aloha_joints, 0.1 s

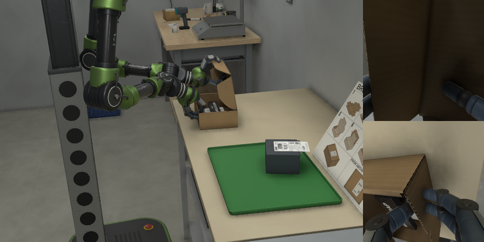R joints -45 -24 109 -56 -46 -84, 390 -11 875, 40 33 -85, -90 30 -31, 0, tips 0 -8 144, 12 7 146, -12 8 146. L joints -24 -20 104 -45 -19 48, 536 83 1042, 92 -16 36, 36 -6 -93, 48, tips 0 33 130, 12 -32 131, -12 -32 131. Torso joints 724. Base. Camera -58 -1780 1589, 19 91 -38, 97 -23 -5
[-0.411, -0.341, 1.809, -0.792, -0.325, 0.841, 0.38, 0.000, 0.033, 0.130, 0.012, -0.032, 0.131, -0.012, -0.032, 0.131, -0.791, -0.414, 1.908, -0.975, -0.796, -1.474, 0.00, 0.000, -0.008, 0.144, 0.012, 0.007, 0.146, -0.012, 0.008, 0.146, 0.724, 0.000, 0.000, 0.000]

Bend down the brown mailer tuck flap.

[-0.405, -0.344, 1.872, -0.434, -0.515, 0.502, 0.26, 0.000, 0.033, 0.130, 0.012, -0.028, 0.130, -0.012, -0.028, 0.130, -0.789, -0.413, 1.897, -0.981, -0.792, -1.468, 0.00, 0.000, 0.013, 0.132, 0.012, -0.008, 0.139, -0.012, -0.009, 0.137, 0.723, 0.000, 0.000, 0.000]
